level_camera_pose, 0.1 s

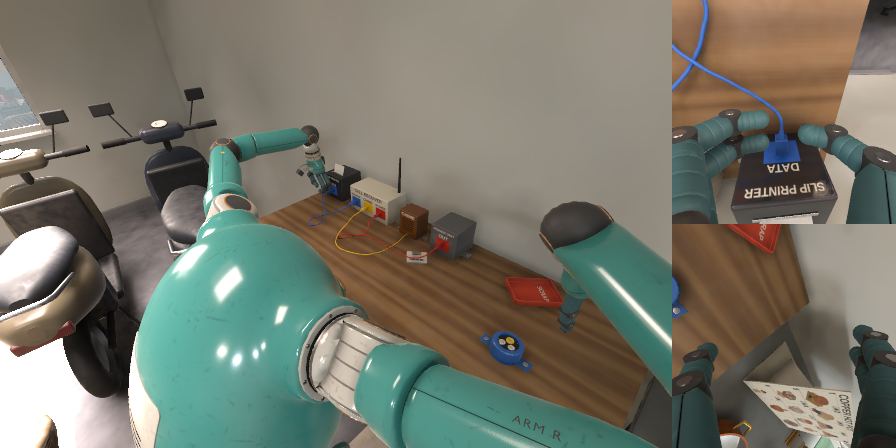R 417 422 360, 59 78 20, 76 -62 21, 126, tips 0 -75 146, 12 74 147, -12 74 147. L -112 551 1114, 5 99 16, -59 -11 80, 24, tips 0 21 130, 12 -21 131, -12 -20 130. Base. Camera 622, -5 55 84, 100 8 0
R604605340559578520576438521126t500500500i500500500m500500500 L472638528505599516441489580024t500500500i500500500m500500500 B500500500

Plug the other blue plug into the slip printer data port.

L469634526508595531438480576024
